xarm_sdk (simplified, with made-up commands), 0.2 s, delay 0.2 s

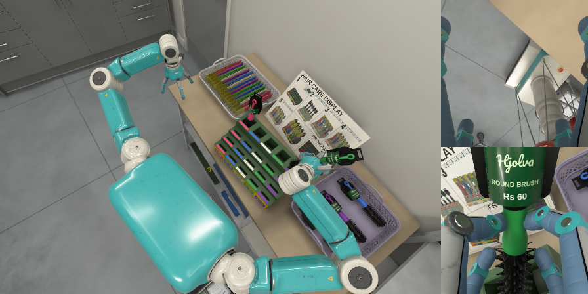R 522 -227 273, 86 -10 -50, -51 -16 -84, 39, tips 0 -17 122, 19 0 122, 0 36 123, -35 0 123. L 401 457 202, 0 -1 -100, 96 -30 1, 126, tips 0 73 123, 73 0 123, 0 -73 123, -73 0 123. Base. Camera 23 -188 981, 34 31 -89, 72 -69 4
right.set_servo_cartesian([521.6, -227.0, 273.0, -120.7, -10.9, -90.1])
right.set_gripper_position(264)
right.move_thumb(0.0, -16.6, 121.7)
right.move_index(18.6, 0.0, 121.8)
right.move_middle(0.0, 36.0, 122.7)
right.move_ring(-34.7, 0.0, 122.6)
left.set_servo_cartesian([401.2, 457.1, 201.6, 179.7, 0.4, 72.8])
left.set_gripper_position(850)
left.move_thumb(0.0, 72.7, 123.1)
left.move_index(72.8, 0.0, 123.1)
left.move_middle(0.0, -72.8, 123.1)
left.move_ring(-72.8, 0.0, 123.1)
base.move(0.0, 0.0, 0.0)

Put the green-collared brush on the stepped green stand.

right.set_servo_cartesian([489.4, -142.6, 313.0, -101.0, -34.7, -89.9])
right.set_gripper_position(165)
right.move_thumb(0.0, -6.5, 116.3)
right.move_index(2.7, 0.0, 113.9)
right.move_middle(0.0, 16.8, 117.2)
right.move_ring(-16.6, 0.0, 117.2)
left.set_servo_cartesian([401.3, 457.3, 201.4, 179.7, 0.5, 72.8])
base.move(-0.1, 0.0, 0.0)
